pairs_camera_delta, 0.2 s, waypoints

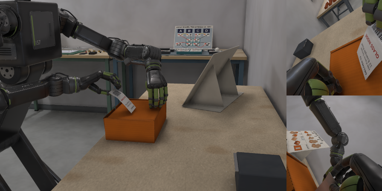R -115 -13 1168, 80 55 24, 48 -83 30, 14, tips 12 45 122, 22 74 126, 5 76 124, -13 73 122, -27 69 109. L 37 39 1186, 4 99 16, -9 -16 98, 0, tips 15 -58 118, 22 -46 123, 5 -48 124, -13 -51 122, -27 -53 109. Base. Camera 434, -2 -97 -25

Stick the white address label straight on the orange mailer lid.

R: position x=-4 y=-5 z=-28 grip=+1 thumb thumb_x=+0 thumb_y=+0 thumb_z=+0 index index_x=+1 index_y=+0 index_z=+0 middle middle_x=+0 middle_y=+0 middle_z=+0 ring ring_x=+0 ring_y=+0 ring_z=+0 little little_x=-1 little_y=+0 little_z=+0 | L: position x=+0 y=+3 z=+3 rotation rx=+0.3 ry=-0.5 rz=-0.1 grip=+1 thumb thumb_x=+5 thumb_y=-18 thumb_z=-12 index index_x=-3 index_y=+14 index_z=-8 middle middle_x=+0 middle_y=+8 middle_z=-4 ring ring_x=+0 ring_y=+0 ring_z=+0 | base forward=-1 left=+0 turn_left=+0.0
